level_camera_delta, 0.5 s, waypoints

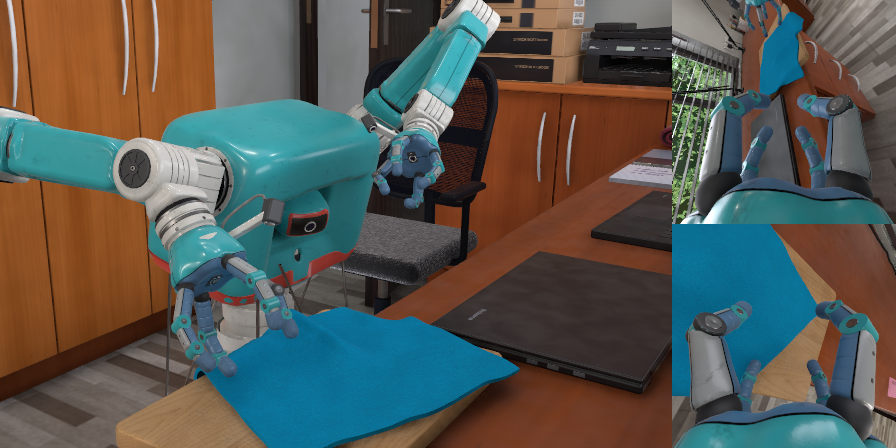R -85 318 698, 51 70 -50, -70 0 -71, 90, tips 0 -52 124, 51 0 123, 0 52 123, -52 0 123. L 104 254 1128, -25 38 -89, -90 24 36, 43, tips 0 29 123, 28 0 123, 0 -28 123, -29 0 123. Camera 399, 0 27 96, 100 0 0

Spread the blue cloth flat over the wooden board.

R500510499500501500501i500500500m500500500r500500500 L500500500500500500501t500500501i500500500m500500500r499500500
